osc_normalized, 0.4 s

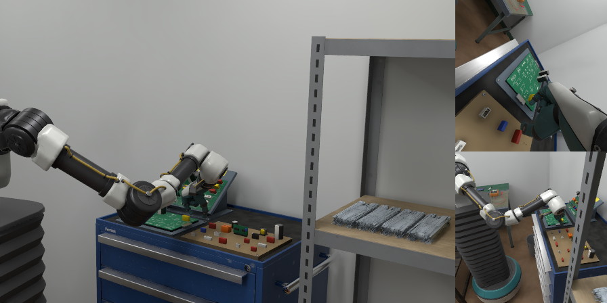R 521 -442 54, 39 -8 -92, 26 96 3, 25, tips 15 19 124, 15 74 125, 6 44 74, -10 40 65, -22 40 58. Base. Camera -1174 -1110 590, 93 31 -18, 32 -95 3

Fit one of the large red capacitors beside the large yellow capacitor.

[-0.342, -0.415, -0.003, 0.057, 0.173, -0.003, 0.49, 0.000, 0.000, 0.000, 0.000, 0.000, 0.000, 0.000, 0.000, 0.000, 0.000, 0.000, 0.000, 0.000, -0.001, 0.007, 0.000, 0.000, 0.000]
